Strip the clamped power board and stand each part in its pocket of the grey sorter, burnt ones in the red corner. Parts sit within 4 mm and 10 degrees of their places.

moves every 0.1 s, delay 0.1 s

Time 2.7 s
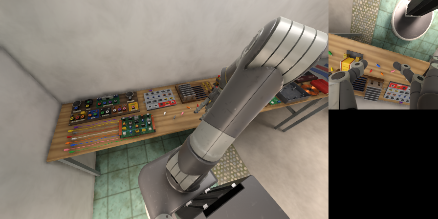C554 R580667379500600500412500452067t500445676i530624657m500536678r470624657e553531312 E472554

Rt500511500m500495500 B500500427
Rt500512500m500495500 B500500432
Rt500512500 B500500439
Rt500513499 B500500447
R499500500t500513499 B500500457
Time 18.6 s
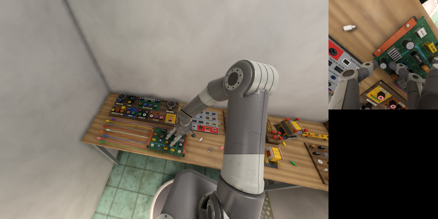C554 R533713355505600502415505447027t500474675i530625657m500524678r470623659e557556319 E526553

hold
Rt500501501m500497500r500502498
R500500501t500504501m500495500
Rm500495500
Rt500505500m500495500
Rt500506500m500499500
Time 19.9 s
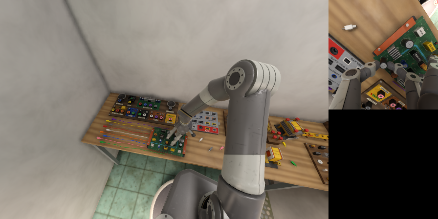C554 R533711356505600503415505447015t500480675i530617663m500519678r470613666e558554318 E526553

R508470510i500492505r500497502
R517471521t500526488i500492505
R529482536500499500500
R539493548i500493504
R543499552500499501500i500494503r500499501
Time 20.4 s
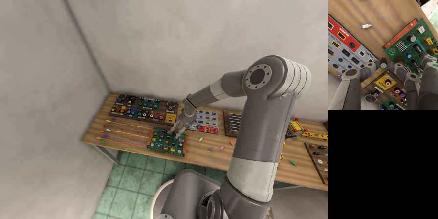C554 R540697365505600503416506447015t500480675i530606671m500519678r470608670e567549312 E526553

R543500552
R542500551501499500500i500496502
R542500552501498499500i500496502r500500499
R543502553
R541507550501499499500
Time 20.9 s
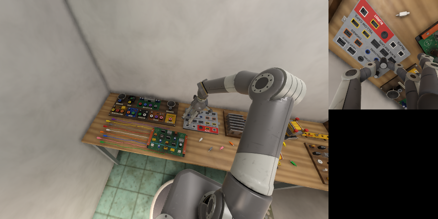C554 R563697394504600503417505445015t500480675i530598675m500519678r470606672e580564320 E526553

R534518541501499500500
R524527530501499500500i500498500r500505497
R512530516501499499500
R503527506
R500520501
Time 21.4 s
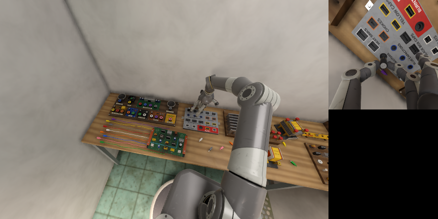C554 R579708413503600502418504443015t500480675i530594676m500519678r470605673e583585329 E526553

R500513500
R499506500
hold
hold
hold
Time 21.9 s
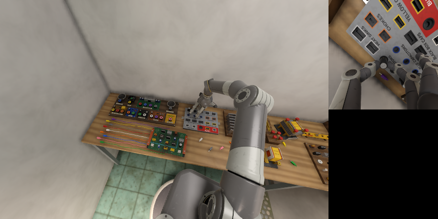C554 R579714414504600503418505443015t500480675i530594676m500519678r470607671e583590330 E526553

R501501500499499502500
R501502501498499504500
R501505501498500503500
R500507500
R499506499
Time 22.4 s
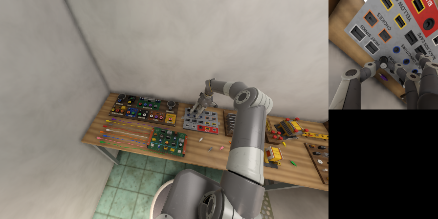C554 R579715414500600501418501442015t500480675i530595676m500519678r470607671e584593331 E526553

hold
hold
Rt500520492m500467484
R500499500t500507498m500488496
Rt500499500m500501500
Rt500498500m500502500
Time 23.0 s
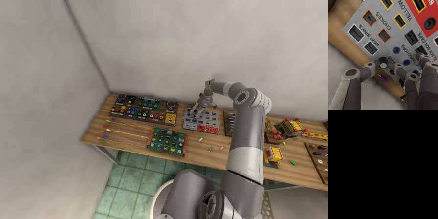C554 R579716414501600501418501442016t500480676i530595676m500519678r470607671e584593331 E526553

Rt500497500m500503500
Rt500497499m500503499
Rt500497499i500502499r500501499
R500499500t500498500i500507497r500504497
R500492500t500498500i500518490m500501500r500511492
R500484499t500498501i500520489r500511492
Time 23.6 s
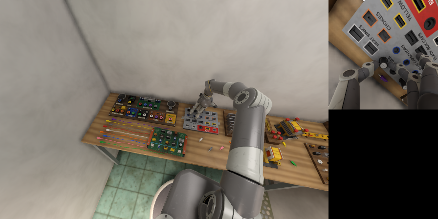C554 R579716414501600501418501442025t500476675i530596675m500524677r470606672e584593331 E526553

R497475494i500519488
R491470487500501499500i500514490r500510492
R481474472i500509493r500508493e501461485
R471484457i500506495r500507494
R466493449500501500500
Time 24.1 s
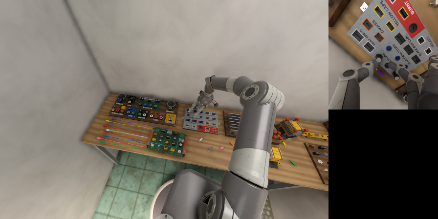C554 R574704407502600501418502443027t500474676i530622660m500524677r470621661e584579326 E526553

R464498447r500502498
R463500446500501500500
R463500445
R464500445499501500500
R463500445499501499500
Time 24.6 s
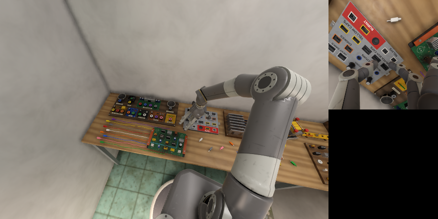C554 R556702378502600503417504445027t500474676i530624657m500524678r470624657e578558316 E526553

R464500445499501499500
R464500446500501500500
R464502446500501500500
R464505447
R473513460499501500500
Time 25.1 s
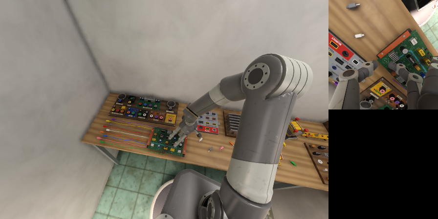C554 R536702348504600504416505446027t500474676i530624657m500524678r470624657e560545310 E526553

R484521476
R493522489
R498518496500500500500
R500512499
R500507500
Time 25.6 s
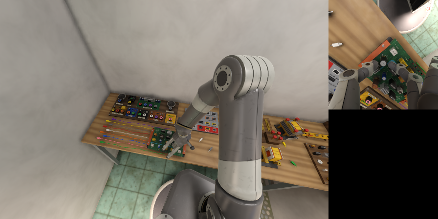C554 R528712335504600503415505447027t500474676i530624657m500524678r470624657e544548313 E526553

R501503501
hold
R500500500
hold
Rt500503500m500499501
Rt500505500m500496501
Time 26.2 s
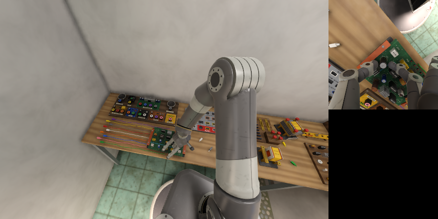C554 R528714335504600503415505447027t500474676i530624657m500524678r470624657e542549314 E526553

R500500499
Rt500505500m500495500
Rt500501500m500494500
Rm500498500
Rt500509496i500499501m500486494r500498502
Rt500520492i500495504m500471486r500493506
Rt500529486i500492507m500459476
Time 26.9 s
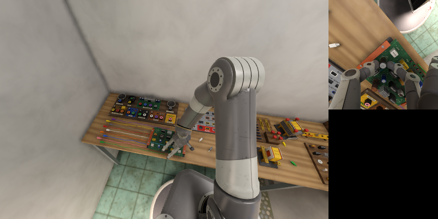C554 R528714335504600503415505447018t500477676i530624657m500519679r470624657e542549314 E526553

R501495499i500492507r500492506
R500490499t500528487i500492506r500492506
R500483500i500492506r500492506
R501477501i500492505r500492505
R507475513t500526488i500492505r500492505
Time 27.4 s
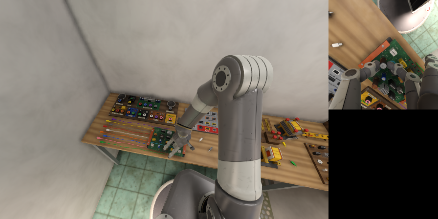C554 R528710335504600503415505447015t500480675i530613667m500518678r470613666e545546311 E526553

R514479528r500492505
R521487544499499500500i500493504r500492505
R526495555i500493504r500492505
R528499559500499500500
R529500560
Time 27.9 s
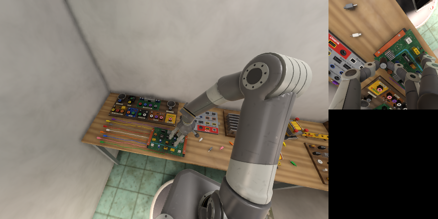C554 R536700353504600503416505446015t500480675i530603673m500518678r470601674e563546310 E526553

R529500559501499500500i500497501
R529500559
R529500559501499500500
R528500559i500497501
R528501559501498499500
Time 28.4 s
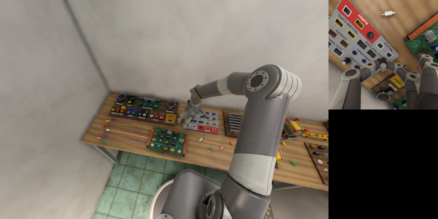C554 R552700386504600502417504445015t500480675i530598675m500518678r470598675e575561320 E526553

R528502559
R523509550
R518518538501499500500
R510524522
R504525508
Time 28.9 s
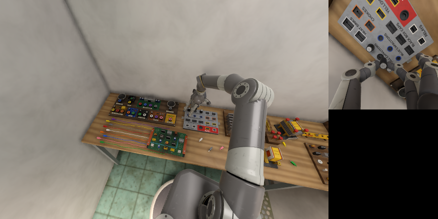C554 R564705414504600502418504443015t500480675i530595676m500518678r470598675e576583330 E526553

R500519501
R499512500
R499507500
hold
hold
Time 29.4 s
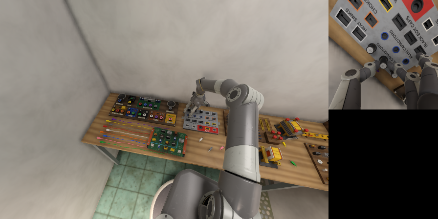C554 R565714416504600503418505442015t500480675i530595676m500518678r470598675e576590333 E526553

hold
R501501500500500502500
R501502500499500503500
R501505500
R499508500
